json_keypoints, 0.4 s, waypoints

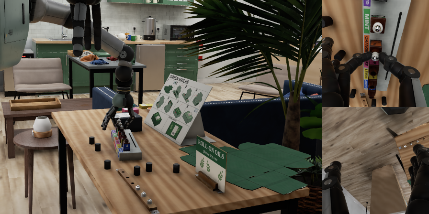R 365 -303 499, 0 0 -100, 0 100 0, 126, tips 0 -75 145, 23 74 147, 0 74 147, -23 74 147. L 414 516 92, -3 0 -100, 98 17 -3, 9, tips 0 14 144, 23 -80 145, 0 -13 146, -23 -78 145. Base. Camera 487 -1164 566, 5 97 -22, 100 -5 3
{"right": {"points": [365.4, -302.7, 619.0, 365.2, -375.9, 499.1, 365.3, -229.8, 498.9], "thumb": [0.0, -75.3, 145.1], "index": [23.0, 73.7, 146.7], "middle": [0.0, 73.7, 146.7], "ring": [-23.0, 73.7, 146.7]}, "left": {"points": [417.5, 515.5, 211.9, 428.1, 518.5, 91.5, 399.3, 513.5, 92.4], "thumb": [0.0, 14.1, 144.1], "index": [23.0, -79.9, 144.6], "middle": [0.0, -12.9, 145.9], "ring": [-23.0, -77.6, 144.8]}, "base": [0.0, 0.0, 0.000]}

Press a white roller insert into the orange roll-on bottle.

{"right": {"points": [365.9, -302.6, 618.7, 365.6, -375.7, 498.7, 365.7, -229.6, 498.7], "index": [23.0, 73.6, 146.8], "middle": [0.0, 73.6, 146.8], "ring": [-23.0, 73.6, 146.8]}, "left": {"points": [417.1, 515.3, 209.9, 429.3, 518.2, 89.5, 397.0, 513.1, 90.5], "thumb": [0.0, 15.7, 143.2], "index": [23.0, -80.9, 143.6], "middle": [0.0, -15.5, 146.1], "ring": [-23.0, -79.5, 143.8]}, "base": [0.1, 0.1, 0.000]}
